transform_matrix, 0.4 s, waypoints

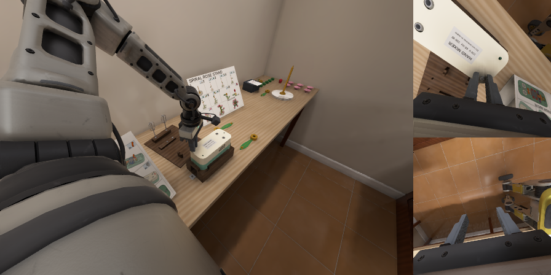R 328 -201 345, 0 0 -100, -100 0 0, 60. L 337 371 150, 0 0 -100, -89 -45 0, 16. Base. Head 45 42. Camera 99 59 550, 52 53 -67, 71 -71 0
right matrix: -0.002 -1.000 0.000 0.328 -1.000 0.002 0.000 -0.201 0.000 0.000 -1.000 0.345; gripper: 0.060
left matrix: 0.455 -0.891 0.001 0.337 -0.891 -0.455 0.000 0.371 0.000 -0.001 -1.000 0.150; gripper: 0.016
base: 0.000 0.000 0.000
head: 0.786 0.734

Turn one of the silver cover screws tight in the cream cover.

right matrix: -0.005 -1.000 -0.001 0.328 -1.000 0.005 0.001 -0.201 -0.001 0.001 -1.000 0.345
left matrix: 0.800 -0.600 0.001 0.337 -0.600 -0.800 0.002 0.371 0.000 -0.002 -1.000 0.149; gripper: 0.000
base: 0.001 0.000 0.000
head: 0.784 0.735
